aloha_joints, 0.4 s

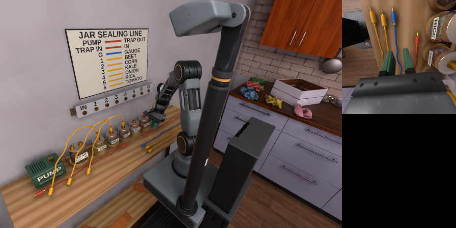R joints 24 18 125 25 46 41, 395 -89 106, 2 32 -95, 99 9 5, 21. Torso joints 541. Base. Camera -214 551 757, 51 -68 -53, -76 -65 10
[0.426, 0.318, 2.180, 0.432, 0.810, 0.724, 0.23, 0.541, 0.000, 0.000, 0.000]

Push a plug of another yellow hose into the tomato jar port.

[0.503, 0.377, 2.237, 0.672, 0.982, 0.515, 0.23, 0.541, 0.000, 0.000, 0.000]
